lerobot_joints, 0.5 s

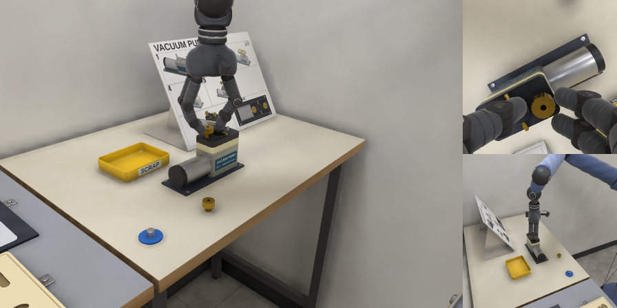R joints 118 26 -110 98 -79 23 85, 783 -92 133, 1 0 -100, 26 97 0, 27, tips 0 -25 177, 15 24 178, -15 24 178. Torso joints 566. Base. Camera 71 351 444, 74 -53 -42, -56 -83 5
{"j1.pos": 117.7, "j2.pos": 26.0, "j3.pos": -109.7, "j4.pos": 98.3, "j5.pos": -79.3, "j6.pos": 22.7, "j7.pos": 85.1, "grip.pos": 18, "thumb_x.pos": 0.0, "thumb_y.pos": -25.4, "thumb_z.pos": 177.0, "index_x.pos": 15.2, "index_y.pos": 24.0, "index_z.pos": 178.4, "middle_x.pos": -15.2, "middle_y.pos": 23.6, "middle_z.pos": 177.7, "t1.pos": 566.2, "forward.pos": 0.0, "left.pos": 0.0, "turn_left.pos": 0.0}

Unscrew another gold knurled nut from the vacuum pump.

{"j1.pos": 116.9, "j2.pos": 26.1, "j3.pos": -108.7, "j4.pos": 98.4, "j5.pos": -80.0, "j6.pos": 22.2, "j7.pos": 137.3, "grip.pos": 13, "thumb_x.pos": 0.0, "thumb_y.pos": -20.7, "thumb_z.pos": 176.4, "index_x.pos": 15.2, "index_y.pos": 19.9, "index_z.pos": 177.8, "middle_x.pos": -15.2, "middle_y.pos": 21.1, "middle_z.pos": 178.2, "t1.pos": 567.5, "forward.pos": 0.1, "left.pos": 0.0, "turn_left.pos": 0.0}
